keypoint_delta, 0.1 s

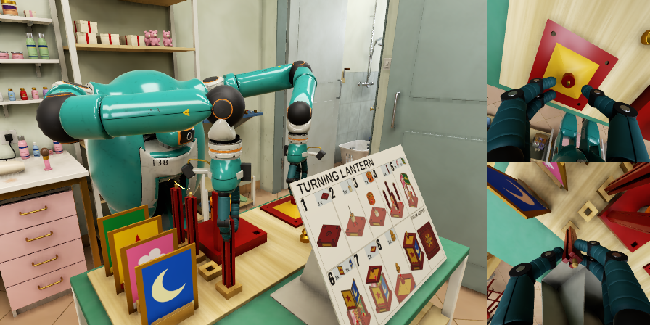R -33 300 525, 0 100 -1, 8 0 100, 15, tips 0 -16 145, 12 16 146, -12 16 146. L 162 367 896, 0 100 0, -48 0 -88, 38, tips 0 28 145, 12 -27 147, -12 -27 146. Base. Camera 459, 0 30 95, 100 1 0

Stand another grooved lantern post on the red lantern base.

R500492500502500515500500485t500512495i500490496m500492498 L500500500502500504498500496t500500500i500500500m500500500 B500500500
